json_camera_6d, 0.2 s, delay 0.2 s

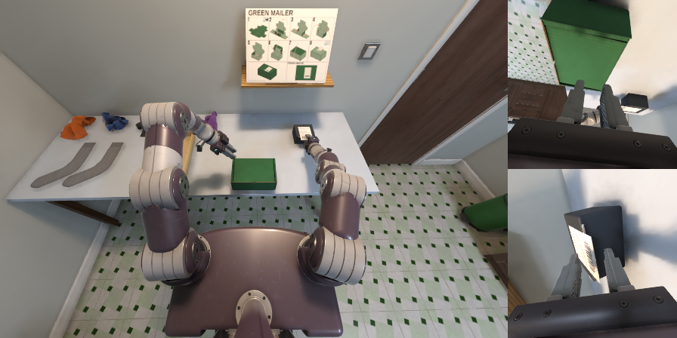R 332 -184 1049, -3 -53 85, 1 85 53, 36. L -103 -76 831, 57 45 69, 0 -84 54, 26. Base. Head 0 57. Camera 1642, 0 -54 -84
{"right": {"position": [0.332, -0.184, 1.049], "rotation": [1.000, -0.023, 0.018, 0.010, 0.847, 0.532], "gripper": 0.036}, "left": {"position": [-0.103, -0.076, 0.831], "rotation": [-0.819, 0.312, 0.482, 0.000, -0.839, 0.544], "gripper": 0.026}, "base": [0.000, 0.000, 0.000], "head": [0.001, 0.996]}

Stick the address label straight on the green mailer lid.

{"right": {"position": [0.332, -0.185, 1.048], "rotation": [1.000, -0.022, 0.018, 0.010, 0.847, 0.532], "gripper": 0.000}, "left": {"position": [-0.104, -0.075, 0.830], "rotation": [-0.818, 0.312, 0.482, 0.000, -0.839, 0.544], "gripper": 0.026}, "base": [0.000, 0.000, 0.000], "head": [0.004, 0.996]}
